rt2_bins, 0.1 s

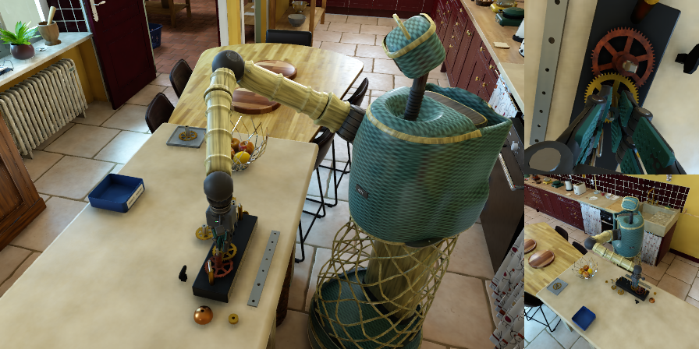R 696 -69 110, 0 1 -100, 73 -68 0, 12. Base. Camera 990 737 1037, -38 -70 -61, -88 48 0

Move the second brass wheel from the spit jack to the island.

0 128 128 138 128 128 128 255 128 128 128
